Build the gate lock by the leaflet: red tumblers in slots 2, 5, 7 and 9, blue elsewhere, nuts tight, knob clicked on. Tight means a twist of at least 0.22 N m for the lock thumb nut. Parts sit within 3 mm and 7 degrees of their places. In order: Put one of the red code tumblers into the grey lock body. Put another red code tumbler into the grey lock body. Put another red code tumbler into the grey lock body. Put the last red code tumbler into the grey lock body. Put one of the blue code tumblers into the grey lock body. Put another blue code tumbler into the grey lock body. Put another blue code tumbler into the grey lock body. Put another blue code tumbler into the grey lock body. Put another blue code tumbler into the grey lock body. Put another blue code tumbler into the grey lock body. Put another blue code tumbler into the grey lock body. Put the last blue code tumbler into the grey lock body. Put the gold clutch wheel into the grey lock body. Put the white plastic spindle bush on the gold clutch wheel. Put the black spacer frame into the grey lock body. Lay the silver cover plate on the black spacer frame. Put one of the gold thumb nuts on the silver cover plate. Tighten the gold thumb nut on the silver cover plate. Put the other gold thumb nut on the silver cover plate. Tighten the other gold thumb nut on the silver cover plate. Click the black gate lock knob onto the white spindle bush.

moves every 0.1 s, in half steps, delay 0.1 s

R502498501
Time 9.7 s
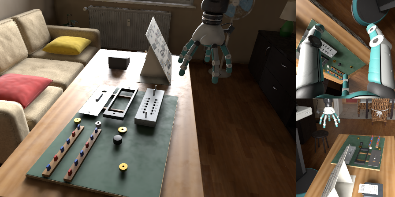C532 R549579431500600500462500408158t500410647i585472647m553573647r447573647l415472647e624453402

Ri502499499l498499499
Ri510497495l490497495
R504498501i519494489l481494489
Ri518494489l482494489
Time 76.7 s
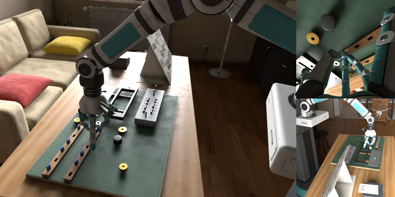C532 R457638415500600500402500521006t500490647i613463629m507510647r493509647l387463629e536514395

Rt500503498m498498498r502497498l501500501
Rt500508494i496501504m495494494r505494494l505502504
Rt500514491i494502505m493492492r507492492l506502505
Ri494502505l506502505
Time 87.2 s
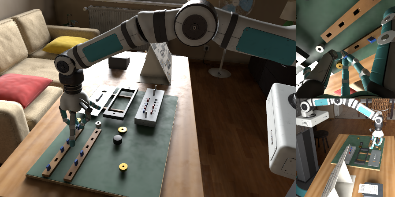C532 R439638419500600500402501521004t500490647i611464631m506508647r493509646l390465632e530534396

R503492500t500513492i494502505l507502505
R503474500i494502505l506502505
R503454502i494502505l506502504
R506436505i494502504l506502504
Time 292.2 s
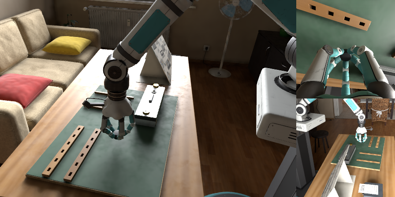C532 R478630406500600500576500564025t500479646i520493647m512517647r488517646l481494647e552493405

R526446554500504500500m490485491r509488492
R538470578498506499500t500512494i482506490m489484490r509487491l518506490
R543488590498508499500l519506490
R547498596500508500500i481506490r510486491
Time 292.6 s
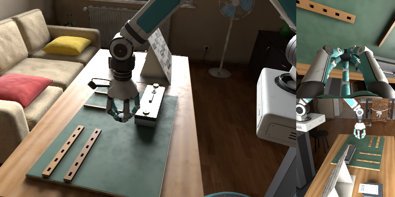C532 R484620418500600500579500562025t500479646i520494647m512517647r488516646l481494647e559487412

R547498596501508498500t500513493l519506489
R547498596501508498500i481507489m488483489l520506489
R548498594500508500500
R547498596502508501500
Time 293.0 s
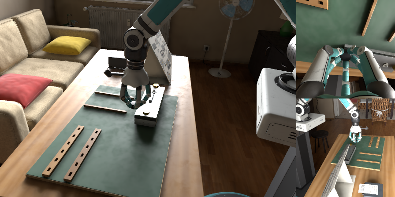C532 R493620439500600500582500557025t500479646i520494647m512517647r488516646l481494647e563484421

R547498596503508500500
R545498594501508498500
R545498594500508500500
R545498594500508500500
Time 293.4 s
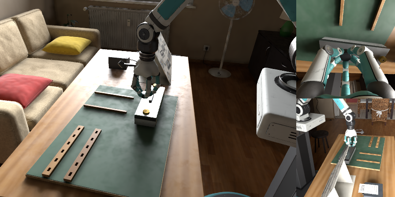C532 R503620459500600500585500552025t500479646i520494647m512517647r488516646l481494647e568484430

R545500589502508501500
R535506569503506500500
R524512544
R511508521
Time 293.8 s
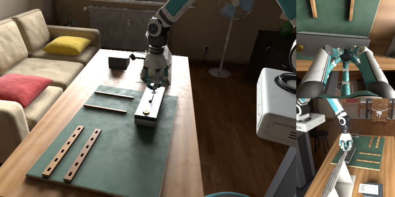C532 R511621476500600500588500548025t500479646i520494647m512517647r488516646l481494647e570485437

R505502507500502500500
hold
R502498497500500500500
R501498498
